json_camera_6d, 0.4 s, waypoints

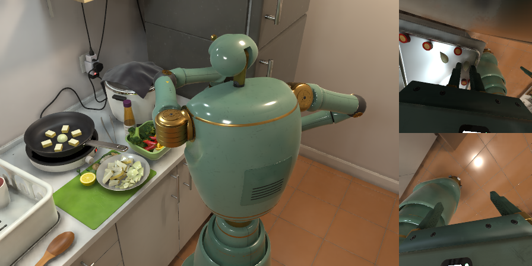R 374 148 1703, -1 79 61, 91 -24 33, 110. L 75 -97 1725, -2 79 61, 84 34 -42, 20. Base. Camera 1869, 1 -79 -61
{"right": {"position": [0.374, 0.148, 1.703], "rotation": [-0.411, -0.565, 0.716, 0.911, -0.242, 0.333], "gripper": 0.110}, "left": {"position": [0.075, -0.097, 1.725], "rotation": [0.538, -0.507, 0.673, 0.843, 0.340, -0.417], "gripper": 0.020}, "base": [0.000, 0.000, 0.000]}

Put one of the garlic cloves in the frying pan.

{"right": {"position": [0.374, 0.148, 1.703], "rotation": [-0.411, -0.565, 0.715, 0.911, -0.242, 0.332], "gripper": 0.110}, "left": {"position": [0.075, -0.094, 1.727], "rotation": [0.537, -0.508, 0.674, 0.844, 0.340, -0.416], "gripper": 0.020}, "base": [0.000, 0.000, -0.001]}
